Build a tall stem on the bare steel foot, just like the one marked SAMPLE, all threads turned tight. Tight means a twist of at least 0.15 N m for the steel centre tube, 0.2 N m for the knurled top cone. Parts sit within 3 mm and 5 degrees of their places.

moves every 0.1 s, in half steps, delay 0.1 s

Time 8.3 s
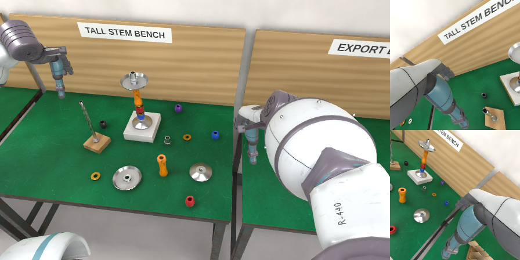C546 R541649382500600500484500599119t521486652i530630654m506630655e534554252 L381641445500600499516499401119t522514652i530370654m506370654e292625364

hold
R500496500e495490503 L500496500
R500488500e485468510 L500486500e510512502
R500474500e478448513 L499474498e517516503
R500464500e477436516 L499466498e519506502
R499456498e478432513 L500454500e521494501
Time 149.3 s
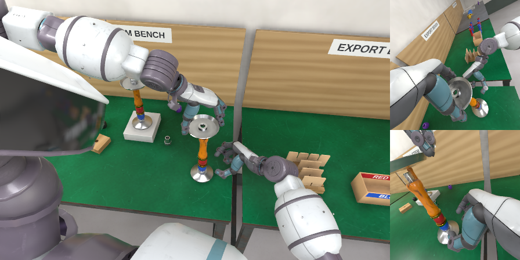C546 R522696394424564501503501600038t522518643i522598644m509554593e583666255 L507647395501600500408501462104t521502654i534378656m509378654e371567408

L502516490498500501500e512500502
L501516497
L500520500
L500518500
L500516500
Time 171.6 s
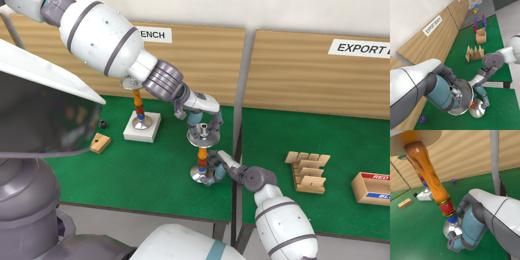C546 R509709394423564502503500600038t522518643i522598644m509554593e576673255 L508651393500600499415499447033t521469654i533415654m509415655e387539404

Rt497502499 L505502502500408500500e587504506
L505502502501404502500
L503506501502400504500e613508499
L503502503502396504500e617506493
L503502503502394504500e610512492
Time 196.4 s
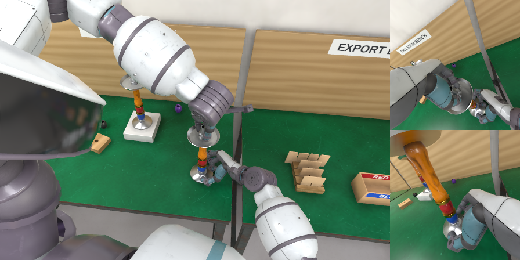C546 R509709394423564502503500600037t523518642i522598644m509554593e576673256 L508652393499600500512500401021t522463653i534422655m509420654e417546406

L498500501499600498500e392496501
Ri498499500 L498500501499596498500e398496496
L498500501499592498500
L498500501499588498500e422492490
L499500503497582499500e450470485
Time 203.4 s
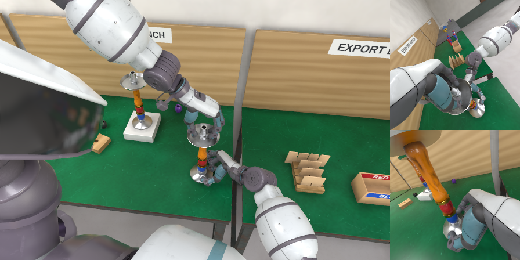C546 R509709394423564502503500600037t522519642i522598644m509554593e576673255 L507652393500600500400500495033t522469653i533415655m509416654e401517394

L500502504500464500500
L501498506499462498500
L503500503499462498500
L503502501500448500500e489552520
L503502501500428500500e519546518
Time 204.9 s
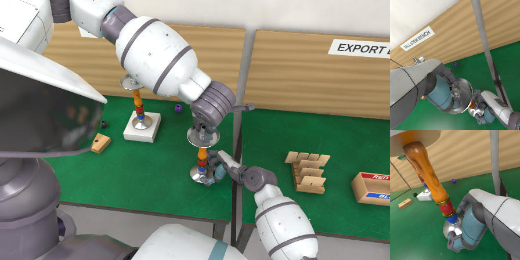C546 R509709394423564502503500600038t523518643i522598644m509554593e575672256 L508652393501600500529500404033t522469653i533415655m509416654e420547406

Ri498500500 Lt500499500i500501500
Lt500496500i500505500m500504500
Lt500495500i500506500
L502502504500502500500t500495500i500506500m500504500
Ri498499500 Lt500496500i500506500m500499500
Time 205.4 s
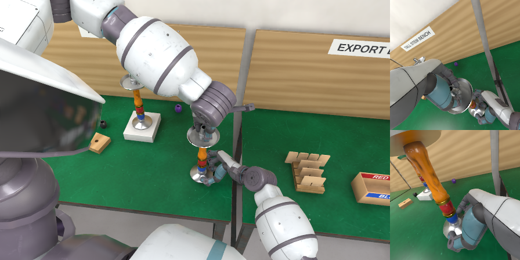C546 R509709394423564502503500600037t523518643i522598644m509554593e575672256 L508652393500600500528500404025t522465653i533420655m509419654e421547406

L501502502500502500500t499500500i500501500m500501500
L501502502t500496499i500502499m500502500
L501502502498502501500
Rt495501499 L501502502498504501500t500495499i500504499m500503499
L501502502500506500500t500495499
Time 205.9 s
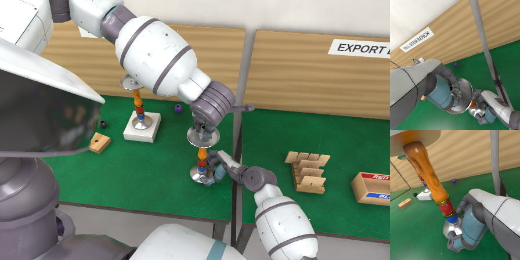C546 R509709394423564502503500600037t523518643i522598644m509554593e575672256 L508652393500600500527500404024t522464653i534421655m509419655e420547406

L501502502500510500500
L501502502500520500500
L499502503500554500500i499503499e450486504
L499502503500588500500
Rt495502500 L496500502500602500500e390486503
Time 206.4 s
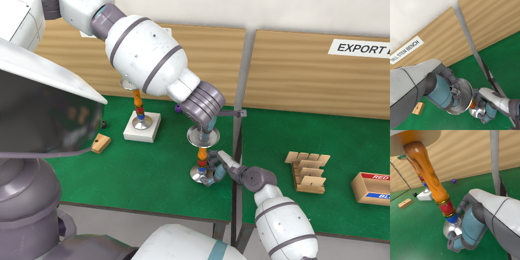C546 R509709394423564502503500600038t522518642i522598644m509554593e575672256 L508652393499600500497500400022t522464653i534422655m509420654e415545406

L497500503499600498500t500494498m500503499
L499500503499596498500i499504499e398498496
Ri498498501 L499500503499592498500e409488491
L499500503499588498500
L499500503497582499500e462468483
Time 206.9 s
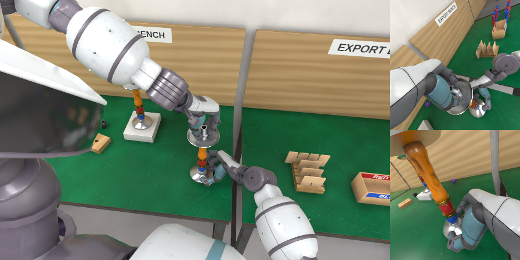C546 R509709394423564502503500600038t522518642i522598644m509554593e576673256 L507652393499600501415500447022t522463653i534422655m509420654e387542405

L500500504497560499500
L502500504497536497500e503462486
L502500504497524499500
L501500502500520500500
Ri498499500 L501500502500520500500
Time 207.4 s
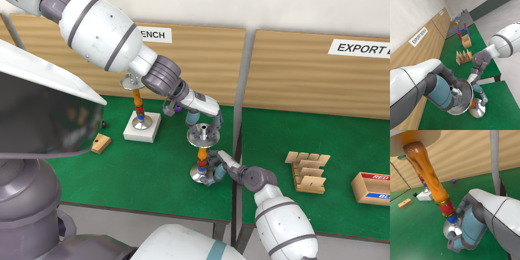C546 R509709394423564502503500600038t522518643i522598644m509554593e576673256 L507652393500600500402500481022t522463653i534422655m509420654e388532401

L501500502498522501500
L501500502498522501500e547442473
L501500502500520500500
L504500505500520500500e499502503
L502500506500524500500
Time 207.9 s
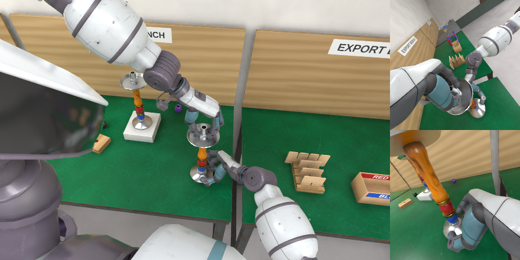C546 R509709394423564502503500600037t522519642i522598644m509554593e576673256 L508652393500600500400500501022t522464653i533423655m509420654e396523397

L498502505500528500500
L496502506500530500500
L500502504500530500500
L502502504498530501500
L500502504498540501500t498493499i500503499e478584520
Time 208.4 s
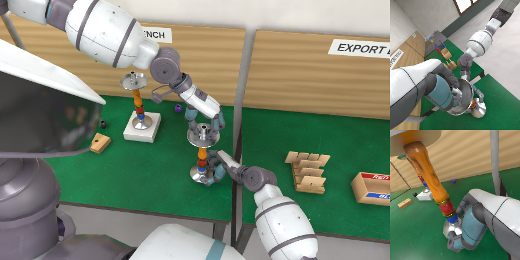C546 R509709394423564502503500600037t522519642i522598644m509554593e576672256 L507652393500600501403500525022t523464653i533423655m509420654e383544405

L500502504500556500500
L501504506501570502500e513590520
L501504506499582503500e541580519
Rt496501500 L502504506499594503500e566564517
L502504506499602503500e591544513
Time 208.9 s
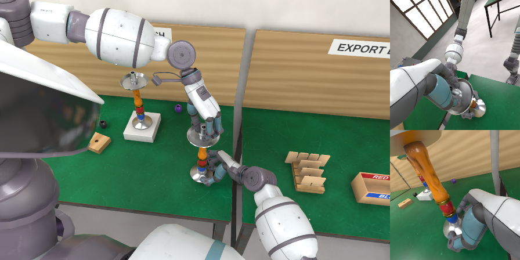C546 R509709394423564502503500600037t522519642i522598644m509554593e576672256 L507652394501600500443500582022t522463653i534422654m509420654e388569411

L502504504502606504500
L503504503502608504500e612518502
L503504503502608504500e614506497
Ri498498501 L503504503502608506500e612498491
L503504501504610505500e599494488
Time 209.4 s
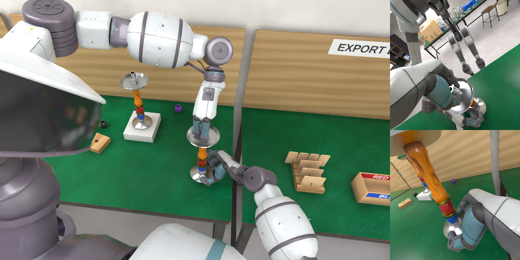C546 R509709394423564502503500600037t523518643i522598644m509554593e576672256 L508652394502600499528500596022t522463653i534423654m509420654e409573412

L503504501504610505500e587488484
L503504501504608505500e574480484
L503502501503608503500e567448480
Ri498498500 L503502501503600503500e549442481
Rt495501499 L501500502503562503500
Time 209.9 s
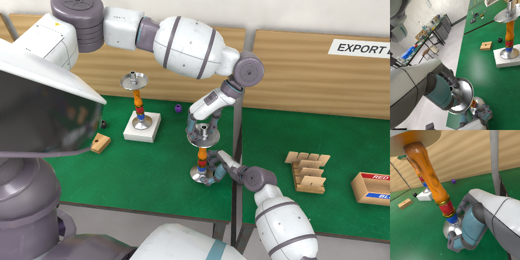C546 R509709394423564503503500600037t523518643i522598644m509554593e576673256 L508652394501600499598499521022t523463653i534421655m509421654e431564407

L499502503503522503500
hold
hold
Lt499496499i499504499m500501500
L500502504500498500500t500499500i500501500m500501500
L500502504500492500500t501500500i500499500m500499500
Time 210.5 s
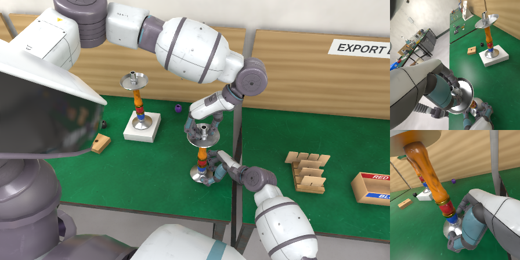C546 R509709394423564503503500600038t522518642i522598644m509554593e576673256 L508652394500600500599500512022t522464653i534421655m509421654e433563407

Rt496502500 L500502504500480500500t501500500
Ri499498500 L500502504500452500500t501500500i500498500m500499500e491508504
L500502504500424500500t500501500i500498500m500499500
L500502504500410500500t500503500i500496500m500496500e464518511
L500502504497408499500t500505500i500496500m500495500e451514512
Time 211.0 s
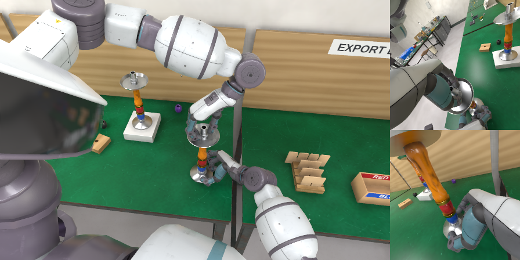C546 R509709394423564502503500600037t523518642i523598644m509554593e576673256 L508652394500600501586500552027t522466654i534419655m509419654e428566408

Ri498498500 L500500504497408499500m500497500
L499502503497408499500t500501500e428512514
L499502503499406498500e416506512
L500498504498412496500e414496508
L499498503497446497500
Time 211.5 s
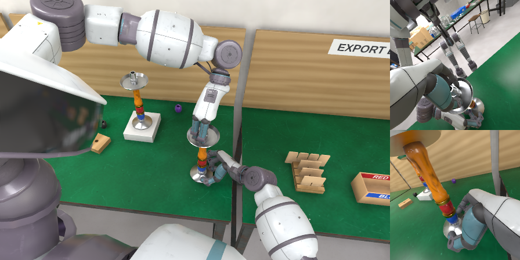C546 R509709394423564502503500600038t523518643i522598644m509554593e576672256 L508652394499600501517499599034t522469654i534415655m509416654e410568411

L501500502497480497500
hold
hold
Lt500496500i499503500m500501501
L499502503500502500500t500493500i499506500m500504501
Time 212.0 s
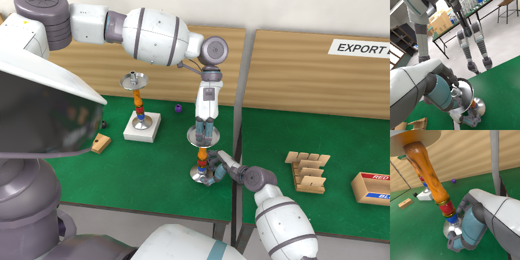C546 R509709394423564502503500600037t523518642i522598644m509554593e576672256 L508652394500600500501500600033t522469654i534415655m509416654e406568411

L501502502m500505500
Lt499494500i500506500m500506500
Lt499499500m500501500
L501502502500502500500t500487496i499506498m500506498
Lt502475491i498511496m499511495
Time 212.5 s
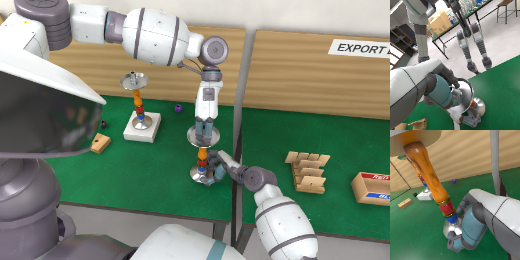C546 R509709394423564502503500600037t523518642i522598644m509554593e576672256 L507652394500600500502500600024t522464654i534421655m509420655e407568411

L503502501500502500500t503466487i498515494m499516493
L503500501500504500500
L502500499500506500500i498516495
L502500499500512500500i497515495
L503500501500522500500
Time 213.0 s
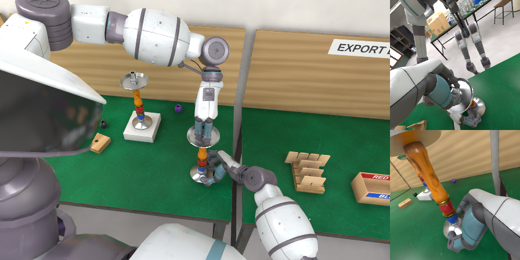C546 R509709394423564502503500600038t523518643i522598644m509554593e576672256 L507652394500600500506500600019t522462653i534423654m509421654e408569411

L503500501501542502500e544498496
L503500501501560502500
L503500501501570502500e566494491
L503500501501572502500
L502500499501574502500e556488489
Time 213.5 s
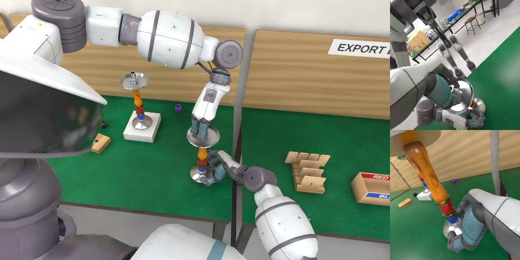C546 R509709394423564502503500600038t523518643i522598644m509554593e576672256 L508652394501600500545500589019t525461653i533423654m509422654e418569410

L500500500501574502500
L501500502503572501500t497468487e541484489
L501500502503572501500
L501500502501574502500e530480489
Rt494502500 L501500502501568502500
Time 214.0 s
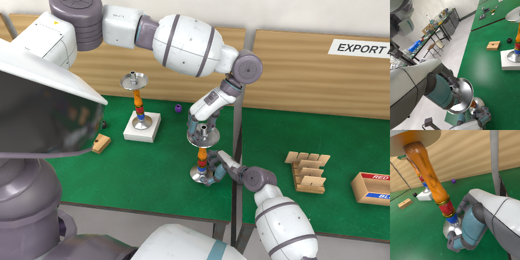C546 R509709394423564502503500600038t523518643i523598644m509554593e576673255 L508652394501600500593499536019t527461653i533422655m508423654e431565407

Ri498498501 L501500502503542501500t495468488
hold
Rt494502499 L499500503500504500500
Lt494468487
Rt494502499
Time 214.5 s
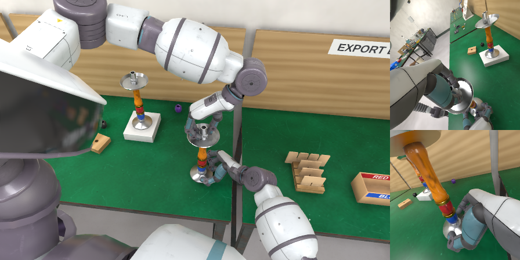C546 R509709394423564503504500600038t523518643i522597644m509554593e576673255 L508652394500600500599500512019t527461653i533422655m508423654e432564407

L501500502t496476492i499513496m500509496
Lt498492498i500504499m500503499
L501500502500500500500t500501500i500499500m500499500
hold
L501500502500498500500i499499500m500499500
L501502502500492500500t499500500m500499500
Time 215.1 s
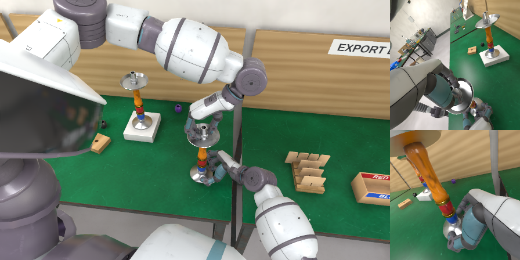C546 R509709394423564503504500600038t522518643i522598644m509554593e576673255 L508652394500600500599500513023t527464654i533420655m508421654e432564407

L502502504500484500500t499502500i500497500m500497500e498500501
L500502504498456501500t498506500i500494500m500494500
L499502503498428501500t496507500m501493500e477514508
L500504504499416498500t496504500i500498500m501497500
L502500504499420498500t497501500e459512511
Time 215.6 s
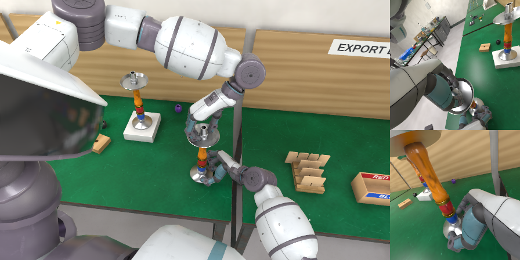C546 R509709394423564503503500600038t522518643i522598644m509554593e576672255 L508652394500600501587500550035t524470654i533414655m509414654e428567408

L499502503497448499500t498499500
Ri498499500
hold
L503502501498500501500
Lt499497500i501503500m500502500
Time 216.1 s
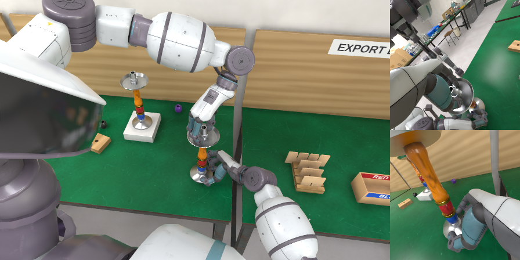C546 R509709394423564502503500600038t522518642i522598644m509554593e576673256 L508652394500600500567500574034t522469654i533415655m509415654e424568409

Rt495502500 Lt499494500i501506500m500505500
L502502504500502500500t500494500i500506500
Lt500494500i500506500m500505500
Ri498498500 Lt500499500i500506500m500505500
L501502502500502500500t500498499i500502499m500501500
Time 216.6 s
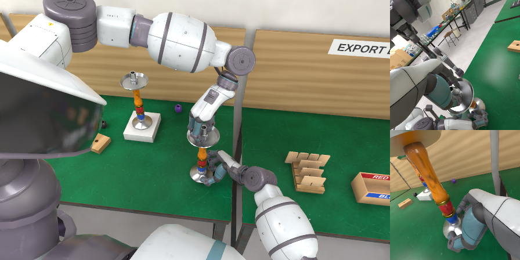C546 R509709394423564502503500600038t522518643i522598644m509554593e576673256 L508652394500600500568500573024t521464654i534421655m509420655e424568409

Lt501486496i499507498m499505498
Rt496502500 L503504501500502500500t503473491i498512495m499510495
L503502501500502500500t504465487i497516494m499514493
L501502502500504500500t504467488i497516494
L501500502500506500500
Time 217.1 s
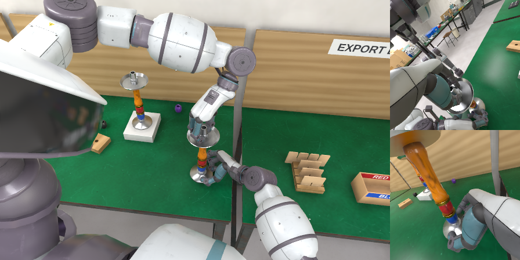C546 R509709394423564502503500600038t522518643i522598644m509554593e576673256 L508652394500600500569500572020t521462653i534423654m509422654e425568409

L503500501500512500500
L503500501500520500500t503468488i497516495m500513495
L501500502500534500500e519490494
L500502500500546500500
L500502500501552502500e523486492
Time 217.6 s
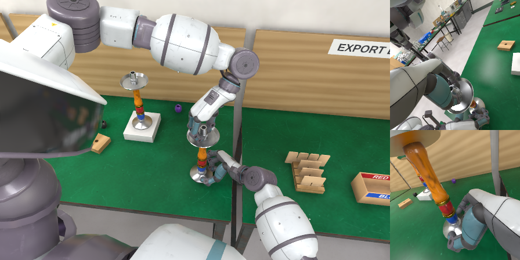C546 R509709394423564502503500600038t523518643i522598644m509554593e576672256 L508652394501600500583499556019t524461653i534422655m509422654e428567408

L501500502501552502500
L501502502501554502500t496469488i497518494e521488493
L502500504500550500500
Rt495501499 L502500504500532500500
hold
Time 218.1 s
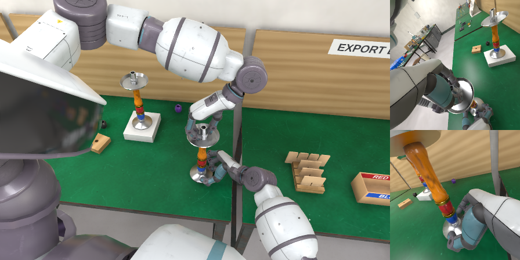C546 R509709394423564503503500600038t523518643i522598644m509554593e576673255 L508652393500600500599500514019t527461653i534421655m509424653e432564407

Lt493469488m500511495
hold
R498516496t495502500 Lt496477492i498514495m500508496
R501504497 Lt498492498i499505499m500503499
R506490499i499499500 Lt501500500i500499500m500499500
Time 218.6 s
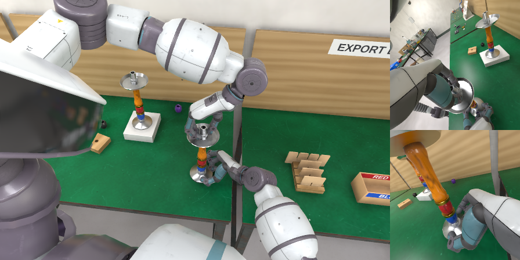C546 R509709394423564503504500600038t523518643i522598644m509554593e576673255 L508652393500600500599500512019t527461653i534421655m509423653e432564407

R522474499 Lt500501500
R539462499t499501500 L501500502m500499500
R558460497t504499500i500501500 L500498500t499501500i500500499
R573458497 L500494500t500503500i500498500m500498500
R579456497 L501480502t498507500i499494500m500493500e495482498
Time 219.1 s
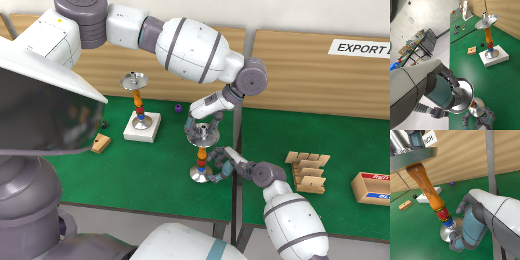C546 R519701393423564502503501600036t520519643i523597644m509554593e582666254 L508651394500600500599500512024t528463653i534418655m508420654e432564407

R573456497 L498462501t496510500i499491500m501489500e492470497
R555466496 L485440506t495511500i500490500m501486500e484444494
R535480496 L468430512t496508500m500492500e467420490
R514488498 L444434522m500497500e444432496
L429450528e427458503
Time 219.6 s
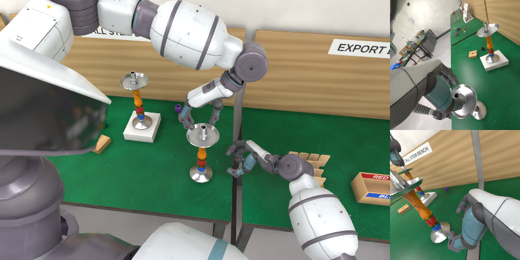C546 R534692392423564502503501600037t522519643i523598644m509554593e588661252 L504637396500600500599500512049t523476653i534407655m509406654e425548405

L438472527t499501500
L460480519
R503502501 L483490507
hold
L502500499
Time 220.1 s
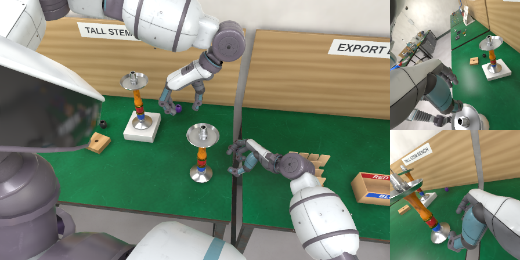C546 R534692393423564501503501600037t522519643i523598644m509554593e587661253 L492631401500600500599500512051t522477653i534407655m509407654e414546406

hold
hold
hold
hold
R498500501 L499500498
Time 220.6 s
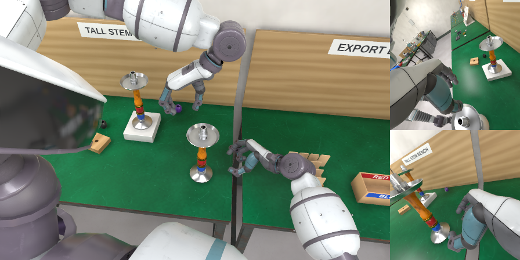C546 R534692393423564501503501600037t522519643i523598644m509554593e587661253 L492631401500600500599500512051t522477653i534407655m509407654e414546406

L497500499
hold
R500502500
hold
hold
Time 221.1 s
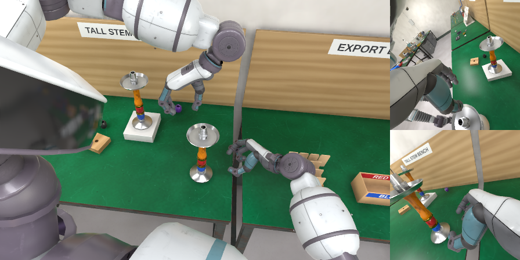C546 R533692393423564501503501600037t522519643i523598644m509554593e587661253 L492631401500600500599500512051t522477653i534407655m509407654e414546406

hold
hold
hold
hold
hold
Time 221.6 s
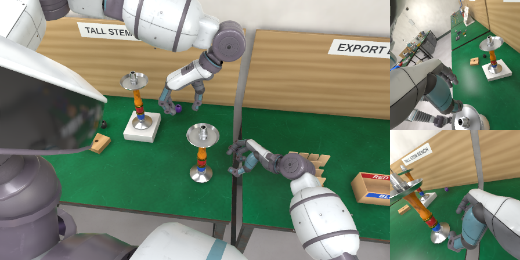C546 R533692393423564501503501600037t522519643i523598644m509554593e587661253 L492631401500600500599500512051t522477653i534407655m509407654e414546406

hold
hold
hold
hold
hold
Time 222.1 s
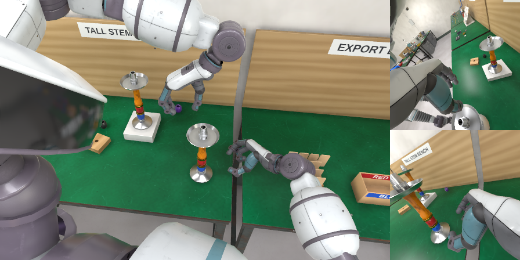C546 R533692393423564501503501600037t522519643i523598644m509554593e587661253 L492631401500600500599500512051t522477653i534407655m509407654e414546406

done
